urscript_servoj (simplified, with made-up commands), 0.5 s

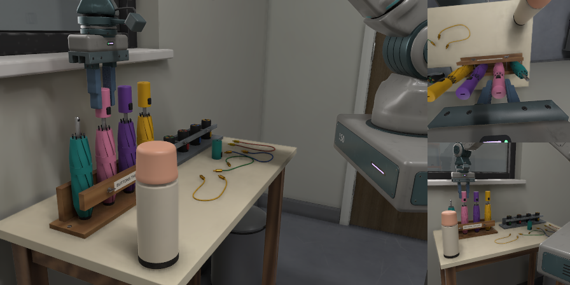R joints -4 44 1 74 -1 62 30, 678 54 925, 1 0 -100, 41 91 0, 27. Torso joints 484. Base. Camera 473 770 1062, -1 -96 -29, -100 0 2
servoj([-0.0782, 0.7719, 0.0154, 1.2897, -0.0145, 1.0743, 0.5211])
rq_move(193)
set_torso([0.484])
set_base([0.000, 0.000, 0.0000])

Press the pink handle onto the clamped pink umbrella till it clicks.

servoj([-0.0808, 0.7943, 0.0135, 1.2948, -0.0164, 1.0463, 0.5237])
rq_move(255)
set_base([0.000, 0.000, -0.0004])
